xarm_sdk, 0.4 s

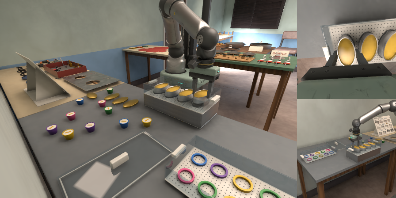R 438 419 121, -1 0 -100, 1 -100 0, 56. Base. Camera 1038 700 405, -63 -64 -43, -70 71 -4
arm.set_servo_cartesian([437.7, 419.0, 121.5, -180.0, 0.4, 0.4])
arm.set_gripper_position(431)
base.move(0.0, 0.0, 0.0)

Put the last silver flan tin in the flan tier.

arm.set_servo_cartesian([437.1, 418.4, 114.0, -180.0, 0.4, 0.9])
arm.set_gripper_position(402)
